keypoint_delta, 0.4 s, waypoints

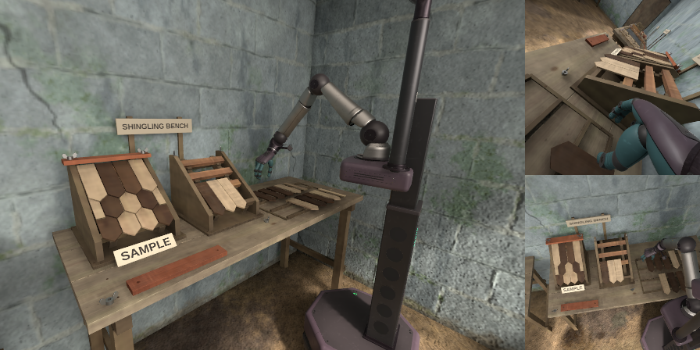R 20 345 1349, -7 99 7, -71 0 -70, 63, tips 16 7 125, 24 86 125, 6 86 125, -10 41 66, -21 39 60. Base. Camera 1264, 1 25 97, 100 -4 0

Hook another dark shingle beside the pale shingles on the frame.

R507600555521502486515502479i500501500m500501500r500500499l500500500
